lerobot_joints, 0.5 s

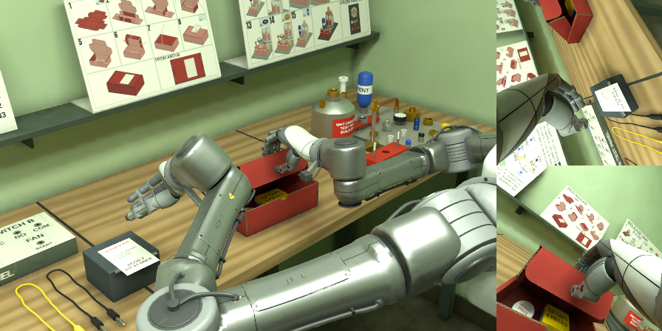R joints 63 25 -72 104 -14 -88 89, 704 44 957, 68 1 -73, 73 1 68, 30, tips 15 28 134, 25 74 135, 6 74 136, -11 74 131. L joints 29 77 -25 128 38 -69 -16, 633 444 989, 51 64 -57, -65 72 23, 22, tips 15 -31 134, 25 -70 135, 6 -70 135, -12 -71 132. Torso joints 631. Base. Camera -319 886 1573, 72 -54 -43, -61 -79 -2
{"right_j1.pos": 62.6, "right_j2.pos": 24.7, "right_j3.pos": -72.4, "right_j4.pos": 104.3, "right_j5.pos": -13.8, "right_j6.pos": -88.1, "right_j7.pos": 88.6, "right_grip.pos": 29, "right_thumb_x.pos": 14.8, "right_thumb_y.pos": 27.9, "right_thumb_z.pos": 134.3, "right_index_x.pos": 24.8, "right_index_y.pos": 73.8, "right_index_z.pos": 135.1, "right_middle_x.pos": 6.4, "right_middle_y.pos": 74.1, "right_middle_z.pos": 135.6, "right_ring_x.pos": -11.2, "right_ring_y.pos": 74.3, "right_ring_z.pos": 131.5, "left_j1.pos": 28.8, "left_j2.pos": 76.8, "left_j3.pos": -25.5, "left_j4.pos": 127.7, "left_j5.pos": 37.5, "left_j6.pos": -69.3, "left_j7.pos": -15.9, "left_grip.pos": 22, "left_thumb_x.pos": 15.4, "left_thumb_y.pos": -31.1, "left_thumb_z.pos": 133.8, "left_index_x.pos": 24.7, "left_index_y.pos": -70.0, "left_index_z.pos": 135.2, "left_middle_x.pos": 6.1, "left_middle_y.pos": -69.6, "left_middle_z.pos": 135.5, "left_ring_x.pos": -11.6, "left_ring_y.pos": -70.7, "left_ring_z.pos": 131.8, "t1.pos": 630.9, "forward.pos": 0.0, "left.pos": 0.0, "turn_left.pos": 0.0}

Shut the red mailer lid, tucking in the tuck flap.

{"right_j1.pos": 56.5, "right_j2.pos": 23.5, "right_j3.pos": -82.3, "right_j4.pos": 96.2, "right_j5.pos": -41.4, "right_j6.pos": -86.6, "right_j7.pos": 101.7, "right_grip.pos": 29, "right_thumb_x.pos": 14.7, "right_thumb_y.pos": 27.1, "right_thumb_z.pos": 134.5, "right_index_x.pos": 24.8, "right_index_y.pos": 73.8, "right_index_z.pos": 136.1, "right_middle_x.pos": 6.4, "right_middle_y.pos": 73.1, "right_middle_z.pos": 134.7, "right_ring_x.pos": -11.2, "right_ring_y.pos": 74.2, "right_ring_z.pos": 131.5, "left_j1.pos": 25.6, "left_j2.pos": 84.9, "left_j3.pos": -32.0, "left_j4.pos": 134.0, "left_j5.pos": 32.4, "left_j6.pos": -63.9, "left_j7.pos": -35.8, "left_grip.pos": 21, "left_thumb_x.pos": 15.1, "left_thumb_y.pos": -30.8, "left_thumb_z.pos": 134.3, "left_index_x.pos": 24.7, "left_index_y.pos": -69.6, "left_index_z.pos": 135.4, "left_middle_x.pos": 6.1, "left_middle_y.pos": -69.0, "left_middle_z.pos": 135.0, "left_ring_x.pos": -11.7, "left_ring_y.pos": -70.6, "left_ring_z.pos": 131.8, "t1.pos": 631.0, "forward.pos": 0.0, "left.pos": 0.0, "turn_left.pos": 0.0}
